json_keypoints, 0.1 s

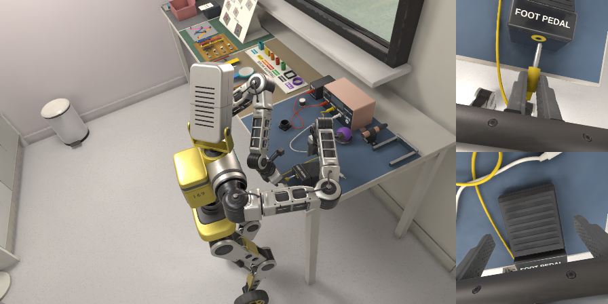R 442 -25 81, -10 -1 -99, 12 -99 0, 110. L 278 -45 70, 49 5 -87, 11 -99 0, 14. Base. Camera 15 -810 1153, 6 68 -73, 95 -27 -18
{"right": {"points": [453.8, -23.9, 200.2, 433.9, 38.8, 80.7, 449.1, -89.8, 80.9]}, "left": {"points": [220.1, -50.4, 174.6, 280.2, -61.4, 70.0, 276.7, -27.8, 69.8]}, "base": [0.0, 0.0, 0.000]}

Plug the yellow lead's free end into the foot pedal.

{"right": {"points": [454.0, -23.9, 200.1, 434.0, 38.9, 80.7, 449.3, -89.8, 80.8]}, "left": {"points": [222.6, -50.8, 163.7, 281.9, -54.6, 58.9, 279.5, -34.5, 58.9]}, "base": [0.2, 0.0, 0.000]}
